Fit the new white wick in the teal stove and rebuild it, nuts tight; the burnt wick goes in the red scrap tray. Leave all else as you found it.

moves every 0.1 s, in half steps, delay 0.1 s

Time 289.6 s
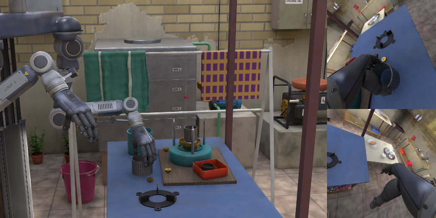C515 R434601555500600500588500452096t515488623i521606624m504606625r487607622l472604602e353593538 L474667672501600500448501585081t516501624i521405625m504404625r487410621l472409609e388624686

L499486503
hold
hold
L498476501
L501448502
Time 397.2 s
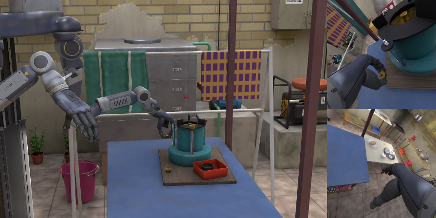C515 R434601555500600500588500452096t515488623i521606624m504606625r487607622l472604602e353593538 L501657729501600500411501455017t515470624i524439625m507436625r490457556l478458551e405625694

L511398476499510503500t501489497m499505498
L518404465500514500500t501488497i499505499m499506498e548490527
L523410455500518500500t501487497
L526418451500518500500
L525428449500518500500i499506498
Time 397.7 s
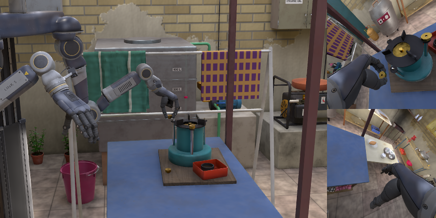C515 R434601555500600500588500452096t515488623i521606624m504606625r487607622l472604602e353593538 L506631720500600500406500466017t515469624i524439625m506436625r490457556l478458551e416623700

L519456462500514500500m500507497
L511488476498510501500
L502516489t500492498i499504499m500505498
L499528498
L498522501
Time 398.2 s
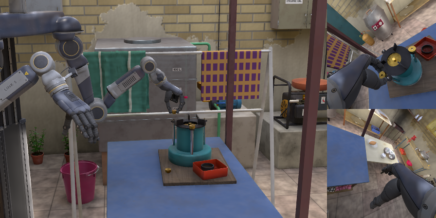C515 R434601555500600500588500452096t515488623i521606624m504606625r487607622l472604602e353593538 L510626712499600500403499475017t515470625i524439625m506436625r490457556l478458551e424621702

hold
hold
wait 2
L497508502
L497516502502500499500
L497516502
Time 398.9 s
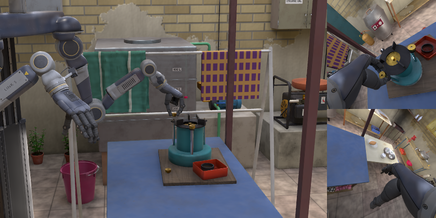C515 R434601555500600500588500452096t515488623i521606624m504606625r487607622l472604602e353593538 L510628712499600500403499475017t515470625i524439625m506436625r490457556l478458551e422621701

L497512499
L498512501
L498514501t500490497
L498514501t500489496m500505498
Lt500488496i499505498m500506498
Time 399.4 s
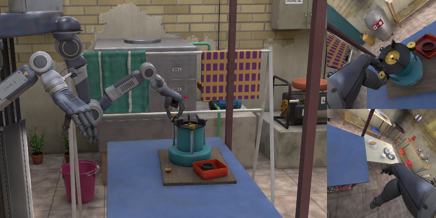C515 R434601555500600500588500452096t515488623i521606624m504606625r487607622l472604602e353593538 L510631713501600501403501475017t515470624i524440625m506436625r490457556l478458551e420622700

hold
Lt501488497i499505499
hold
L498502501
L498496501
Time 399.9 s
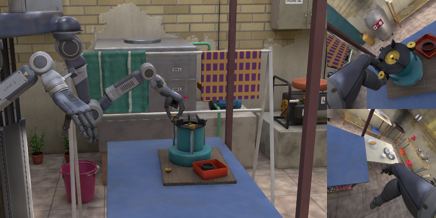C515 R434601555500600500588500452096t515488623i521606624m504606625r487607622l472604602e353593538 L510631712501600501403501475016t514469624i524440625m506436624r490457556l478458551e420622700

L498496501
hold
Lt501492498i499503499m500505499
hold
Lm500505498
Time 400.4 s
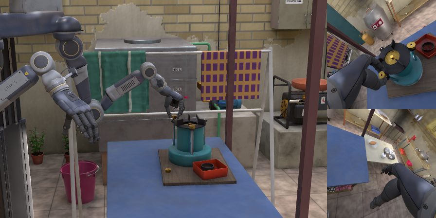C515 R434601555500600500588500452096t515488623i521606624m504606625r487607622l472604602e353593538 L510631712500600500403500475017t515469624i524440626m506435625r490457556l478458551e420622700

hold
hold
L497498499
L496498498
hold
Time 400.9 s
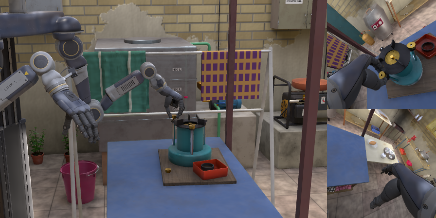C515 R434601555500600500588500452096t515488623i521606624m504606625r487607622l472604602e353593538 L510631712500600500403500475017t515470624i524439626m506436625r490457556l478458551e420622700

L497500499
L498504501
L498508501
hold
hold
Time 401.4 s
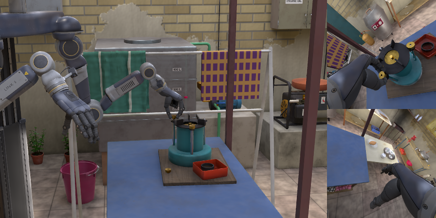C515 R434601555500600500588500452096t515488623i521606624m504606625r487607622l472604602e353593538 L510631712500600500403500475017t515470624i524439625m506436625r490457556l478458551e420622700

L498500501
hold
L498500501
L498502501
L498506501
Lt499492498
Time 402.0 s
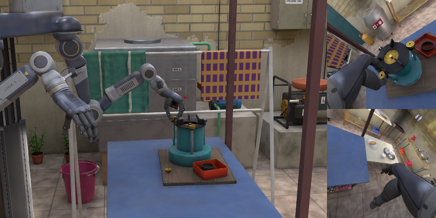C515 R434601555500600500588500452096t515488623i521606624m504606625r487607622l472604602e353593538 L510632712500600500403500475017t515470624i524439625m506436625r490457556l478458551e419622700

hold
Lm500504499
hold
L499500503500506500500t499490498i499504499
L498500501500540500500t499489497i499505498m500505498
L497500502498574501500t499491498i500504499m500504499
L498500504497590499500t500490497
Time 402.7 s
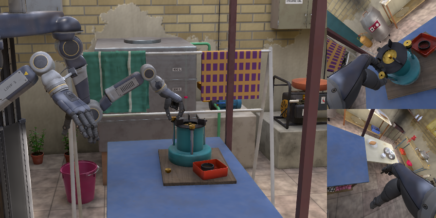C515 R434601555500600500588500452096t515488623i521606624m504606625r487607622l472604602e353593538 L510633712500600501401500487017t515470624i523440625m506436625r490457556l478458551e419622700

L499500503499594498500t500489497i499504499m500505499
L498500501500594500500
L498500501500594500500e549468552
L499500503498594501500
L499500503498594501500
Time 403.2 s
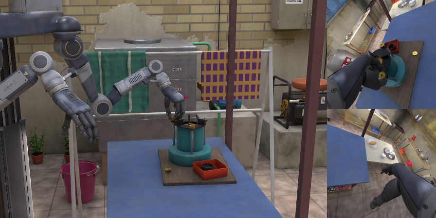C515 R434601555500600500588500452096t515488623i521606624m504606625r487607622l472604602e353593538 L509633712500600501426499568017t515471624i523440625m506437625r490457556l478458551e429617711

L498500501499594498500
L500500500499586498500t499491498i500503499m500503499
L500500500500552500500t500497500i500501500m500501500
L500500500500518500500t500501500i500499500m500499500
Lt499502500i499498500m500498500
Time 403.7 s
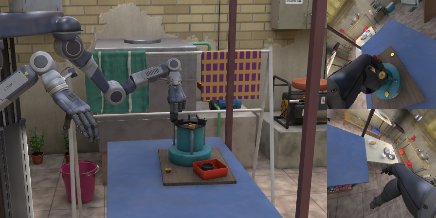C515 R434601555500600500588500452096t515488623i521606624m504606625r487607622l472604602e353593538 L509633712500600500492500600017t516471625i524440626m506437625r490457556l478458551e442605720

L499500498500492500500t499503500i499497500m500496500
L499502498501454502500t499504500i500496500m500495500
L497502499501414502500t499505500i500492500r500502504l500502504
L496500500500396500500t499503499l500501503
L497496499499392498500t500501500i500496500r500502507l501502506
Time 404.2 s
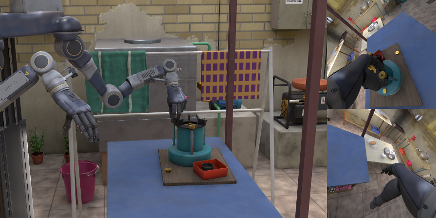C515 R434601555500600500588500452096t515488623i521606624m504606625r487607622l472604602e353593538 L509633712499600500461499592028t515476625i523434626m506431625r490457556l478459551e436611717

L499498498500392500500t500499500m500499500r500500504l501501502
L499500498500392500500r500500502l500500502
L499498498500392500500r500500502l500500502
L499498498500394500500
L500500500500394500500r500500502
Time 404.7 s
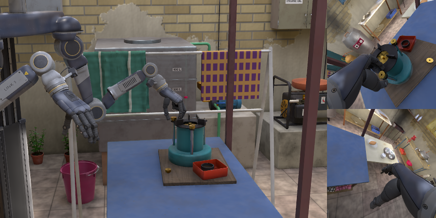C515 R434601555500600500588500452096t515488623i521606624m504606625r487607622l472604602e353593538 L509633712499600500401500513031t515476625i523430626m506430625r490459563l478460556e421622703

L500500500500392500500r500500502l501500502
L500500500503392501500e532492491
L500500500501392502500
L501498502500392500500r500501501
L501498502501400502500t500495500i501505500m500504500
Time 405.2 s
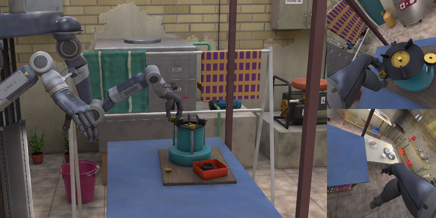C515 R434601555500600500588500452096t515488623i521606624m504606625r487607622l472604602e353593538 L509633712500600499437500423031t515476625i523430626m506430625r490459565l479461559e424621698

L500498500501438502500t500494500i501506500
L497498499t500494500i500506500m500505500
Lt500495500i500506500m500505500
Lt500500499i500506500m500505500
Lt500496499i499503499m500501499
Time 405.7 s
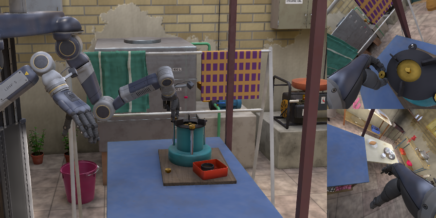C515 R434601555500600500588500452096t515488623i521606624m504606625r487607622l472604602e353593538 L510633712501600500479500402021t515471625i524436626m506434625r490460566l479461559e434617695

L497500499500510500500t500491497i499504498m500502498r500500498l500500498
L497500499500548500500t500486497i499505498m500503498r500500497
L497500499498586501500t500488497r500500497l501500497
L496500500500604500500i499506498m500505499r500500497
L496500500500608500500r500500497l501499498
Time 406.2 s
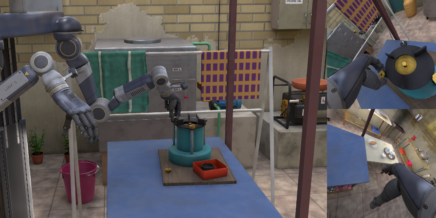C515 R434601555500600500588500452096t515488623i521606624m504606625r487607622l472604602e353593538 L510633712500600500447500415018t515469624i524437626m507435625r490460564l479460557e427620697

L497500502500608500500r500500497l500500498
L498500501499608498500
L498500501499608498500m499505498r500499497l500500498e503496531
L498500501499608498500
L497500502500608500500
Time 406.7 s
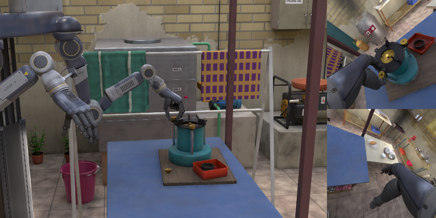C515 R434601555500600500588500452096t515488623i521606624m504606625r487607622l472604602e353593538 L509633712500600500400500501018t515470624i524438625m506435625r490460560l479460554e419622702

L499500503500608500500t502489497i499505499r500499498l500499498
L499500503498608501500
L498498501498608501500
L498500501500608500500t500488497r500499499l500499499
L500500500500600500500t500491498i499503499m500502499
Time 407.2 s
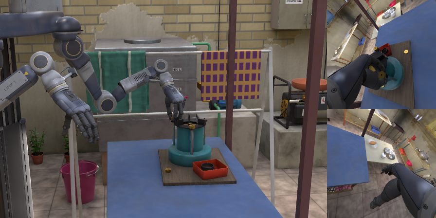C515 R434601555500600500588500452096t515488623i521606624m504606625r487607622l472604602e353593538 L509633712500600500449500586018t516470624i524438625m506436625r490459557l478459552e434613715

L500498500498562501500t500497500i500501500m500501500
Lt500501500i500499500m500499500r500501501l500501501
Lt500502500i500498500m500498500
Lt499503500i500497500m500496500
Lt499504500i500496500m500495500
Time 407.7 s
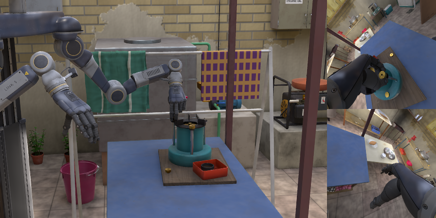C515 R434601555500600500588500452096t515488623i521606624m504606625r487607622l472604602e353593538 L509633713500600500494500600021t517472625i524437626m506435625r490459557l478459552e443605720

L497500499t499504499i500494499m500497500r500500502l501501502
Lr500501506l501502503
Lt499501500i500497500l501501505
Lm500499500
Lr500500502l500500503
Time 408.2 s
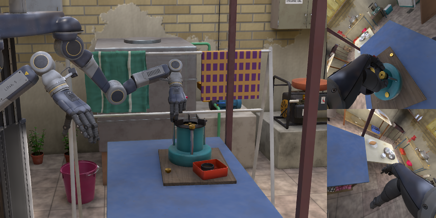C515 R434601555500600500588500452096t515488623i521606624m504606625r487607622l472604602e353593538 L509633712500600500494500600031t516477624i524430625m506431625r490460562l479461555e443605720

Lr500500502
Ll500500502
L497498499500476500500r500500502
L499498498502432499500
L497498499502402499500
L496498498499394498500
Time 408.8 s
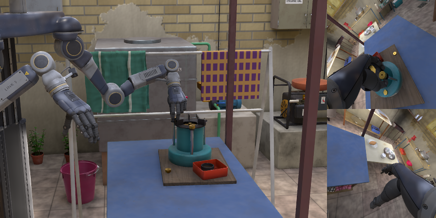C515 R434601555500600500588500452096t515488623i521606624m504606625r487607622l472604602e353593538 L510633712500600500470500595032t515477625i524430625m506430625r490460566l479461559e438610718

L499498498499392498500
L499498498500392500500
L499498498500392500500
L499498498500394500500e460518466
L500500500500394500500
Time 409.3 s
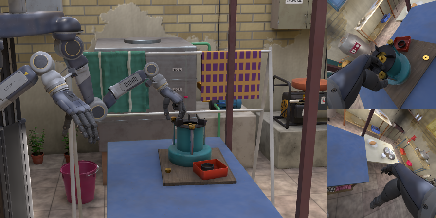C515 R434601555500600500588500452096t515488623i521606624m504606625r487607622l472604602e353593538 L509633712500600500403500524032t515477625i524430625m506430625r490460566l479461559e422621704

L500500500500392500500
L500500500501392502500
L501498502501392502500
L501498502501392502500
L501500502500392500500
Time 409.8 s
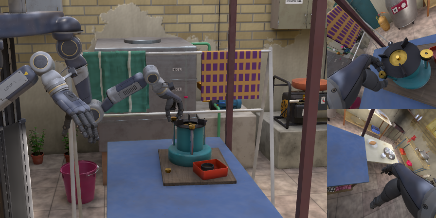C515 R434601555500600500588500452096t515488623i521606624m504606625r487607622l472604602e353593538 L510633712500600499429499430032t515477625i524430625m506430625r490460566l479461559e423622698

L498500501500416500500t500494500i500505500m500504501
L497498499501460502500
Lt500494500i500505500m500504500
L497498502t500495500i500505500m500506500
Lt500495500i500505500m500501500
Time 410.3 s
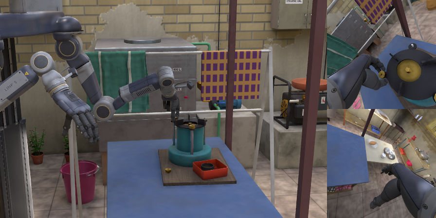C515 R434601555500600500588500452096t515488623i521606624m504606625r487607622l472604602e353593538 L510633712500600500480500402022t515471625i524434625m506433626r490460566l479461559e434617695

L498500501500502500500t500499500i500506500
L497500499500526500500t500495498i499502499m500503498
L497500499500570500500t500491497i499503499m500506498r500499498l500500498
L497500499500598500500t500490497r500500497l501500497e435524524
L497500499500606500500i499503499
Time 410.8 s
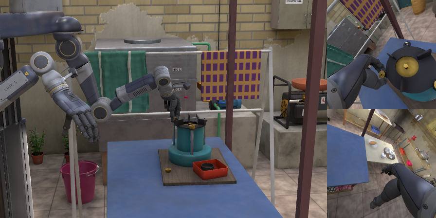C515 R434601555500600500588500452096t515488623i521606624m504606625r487607622l472604602e353593538 L510633712500600500456500410018t515469625i524437626m506435625r490460566l478461559e429619696

L497500499500608500500t501490497i499504498m500506498r500500497l501499497
L497500499500608500500t501489497i499505498r500500497
L498500501500608500500t501488497m500507498l500500498
L497500499499608498500r499500497l500500498
L497500499499608498500t500488497l500500498
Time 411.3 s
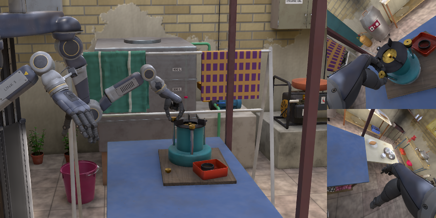C515 R434601555500600500588500452096t515488623i521606624m504606625r487607622l472604602e353593538 L509633712499600501400499490017t516469624i524438625m506435625r491460561l479460555e419622701

L497500499500608500500r500499497l500499498
L498500501498608501500
L497500499498608501500
L497500499499608498500i499504499r500499498l500499499
L497498499499608498500
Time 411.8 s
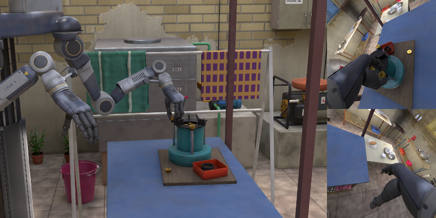C515 R434601555500600500588500452096t515488623i521606624m504606625r487607622l472604602e353593538 L509633712499600501440499580017t516470625i524438625m506436625r490459558l479459552e432615714

L497498499500584500500t500494499i500502500m500503499r500500499
L499498498500538500500t500499500i501500500m500500499r500501501l500501501
Lt500501500i500499500m500498500
Lt499502500i500497500m500497500r500500501
L497500499500474500500t499503499i500496499m500496500e483514499
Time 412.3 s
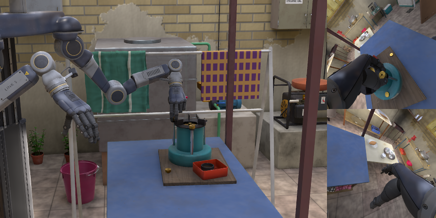C515 R434601555500600500588500452096t515488623i521606624m504606625r487607622l472604602e353593538 L509633712500600500494500600020t516471625i524438625m506435625r491459557l478459552e443605720

L499500498500432500500t499505499i500494500m500495500r500500502l501500502
L499500498500402500500m500497500r500500504l501501504
L497498499500392500500l500501503
L497498499499392498500i500498500l500500503
L497498499502392499500t500499500r499500502l500500503
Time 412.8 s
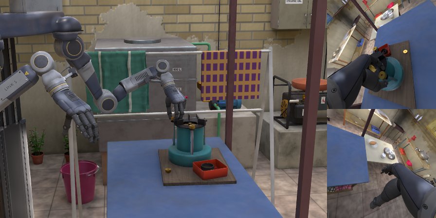C515 R434601555500600500588500452096t515488623i521606624m504606625r487607622l472604602e353593538 L509633712499600500435499576031t515477624i524431625m506430625r491459561l479460556e430615713

L499498498500392500500l500500502
L500500500500394500500r500500502l500500502
L500500500500394500500r500500502
L500498500500392500500r500500502
L500498500500392500500r500500502l501501501
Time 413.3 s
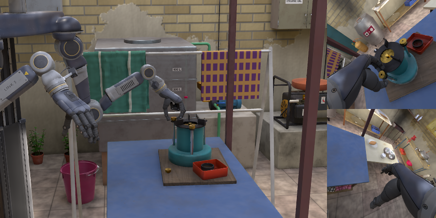C515 R434601555500600500588500452096t515488623i521606624m504606625r487607622l472604602e353593538 L509633712500600500401499484031t515476624i524430625m506430625r490459564l478460559e419622700

L500500500501392502500
L500500500501392502500e562480494
L501500502501392502500
L499498503501416502500t500496500i500504500m500505500
L499498498501460502500
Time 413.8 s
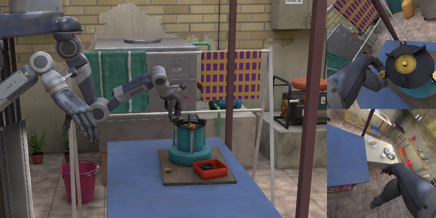C515 R434601555500600500588500452096t515488623i521606624m504606625r487607622l472604602e353593538 L510633712500600500463500407031t515476624i524430625m506430625r490460566l479461560e430619697

Lt500496500i500504500m501505500
Lt500496500i500504500m501505500
L497500502500502500500i500504500m500500499
L498500501500504500500t500496500i500504500m500500499
L497500499500526500500t500501500i500504500
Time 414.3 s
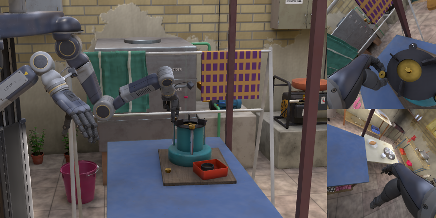C515 R434601555500600500588500452096t515488623i521606624m504606625r487607622l472604602e353593538 L510633712500600500479500402020t515471624i524436625m507435626r490460566l479461560e434617696

L497500499498568501500t500497499i499501500m500503500
L497500499498598501500t500493498i499502499m500506499r500500498l500500498
L496500500500608500500t501488497i499504498m499507498r500500497
L496500500499608498500l501500497
L497500499499608498500i499505499r500500497
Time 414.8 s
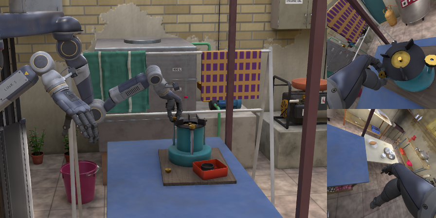C515 R434601555500600500588500452096t515488623i521606624m504606625r487607622l472604602e353593538 L510633712499600500424499435018t516470624i524437625m506436625r490460564l479461558e422622698

L497500499499608498500t500490497m500506498r500500497l501499497
L498500501499608498500
L498500501499608498500t500490497r500500497l500500498e531484545
L498498501500608500500l500500498
L498500501500608500500i500503499r500499497l500500498
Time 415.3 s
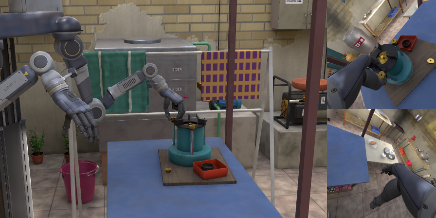C515 R434601555500600500588500452096t515488623i521606624m504606625r487607622l472604602e353593538 L509634712499600500405499531017t515470624i523438625m506436625r490460560l479460555e422621705

L498500501499608498500
L498498501499608498500l500499498
L498498501500608500500t499489497r499499498
L500498500500584500500t500494498i500502499m500503499r500500499l500500499
L499498498500540500500t500501500i500501500m500501500r500500501l500501501
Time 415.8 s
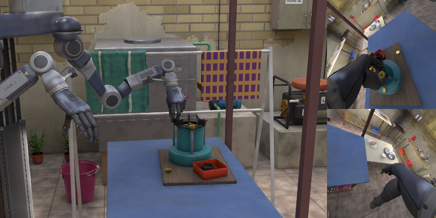C515 R434601555500600500588500452096t515488623i521606624m504606625r487607622l472604602e353593538 L509634712500600500477500597017t516470624i524438625m506437625r490459557l479460552e439608719

Lt500502500i500499500m500499500
Lt499503500i500497500m500497500r500500501
Lt499503500i500496500m500495500
Lt499504500i500494500m500495500r500500502l501500502
Lr500500503l500500503
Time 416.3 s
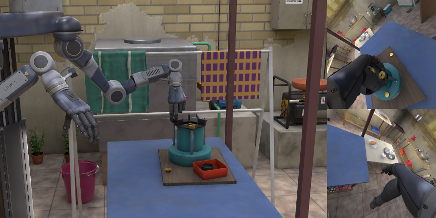C515 R434601555500600500588500452096t515488623i521606624m504606625r487607622l472604602e353593538 L509633712500600500494500600024t516474624i524435625m506434625r490459558l478460553e442605721

L498500501500482500500t500501500i500497500r500500504
L497500499500440500500r500500502
L497498499500406500500i500499500r500500502l500500502
L496498498500394500500r500500502
L496498498500392500500
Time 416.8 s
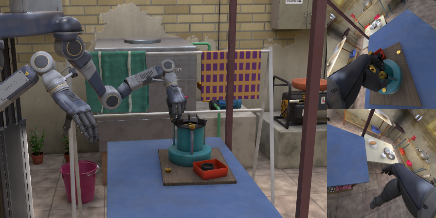C515 R434601555500600500588500452096t515488623i521606624m504606625r487607622l472604602e353593538 L509634712500600500455500589030t515476624i524431625m506431625r490459562l478461556e435612716

L499498498500392500500r499500502l501500502
L499498498500394500500r499500502
L499500498500394500500r500500502
L500500500500392500500r500501501l500500501
L500498500500392500500r500501501e493504481
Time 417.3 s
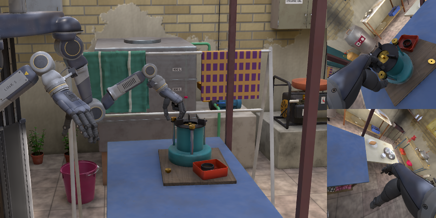C515 R434601555500600500588500452096t515488623i521606624m504606625r487607622l472604602e353593538 L509634712499600500400499508030t515476624i524430625m506431625r490459565l479461559e420622702

L500498500502392499500
L501500502502392499500
L503500501500392500500
L500500500501392502500
L498498501501408502500t500496500i500504500m500505500
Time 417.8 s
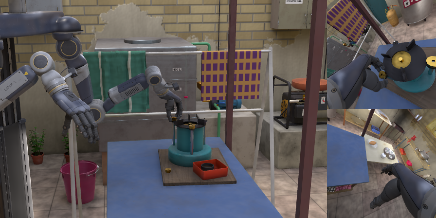C515 R434601555500600500588500452096t515488623i521606624m504606625r487607622l472604602e353593538 L510634712501600500441500419030t515476624i524430625m506431625r490460566l478461559e425621698

L498498501501452502500
Lt500496500m500505500
Lt500496500i500504500m501500500
Li500504500m500499500
Lt499501500i500504500m500499500
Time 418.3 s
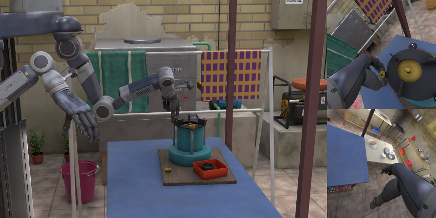C515 R434601555500600500588500452096t515488623i521606624m504606625r487607622l472604602e353593538 L510633712500600501479501402022t516472624i524435625m506435625r490460566l478461559e434617695

L499500498500518500500t499498500i499500500m500502500
L499500498498560501500t500494498i499502499m500504499r500500499l501500499
L497500499498594501500t501490497i499503498m500506498r500500497l501500497
L496500500499606498500t501490497i499504499e433522521
L496498500499608498500r500500497
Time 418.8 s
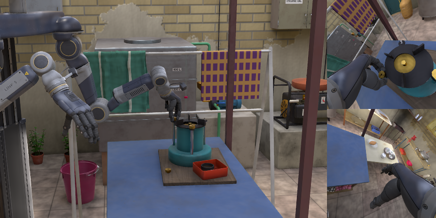C515 R434601555500600500588500452096t515488623i521606624m504606625r487607622l472604602e353593538 L510634712499600500442499418019t515470624i523437625m506435625r490460565l479461558e426620697

L497498499500608500500r500500497l501500498
L497500499500608500500m500506498l501500498
L497498499499608498500i500504499r500500497l500500498
L497498499499608498500t499491498r500499497l500500498
L497500499499608498500
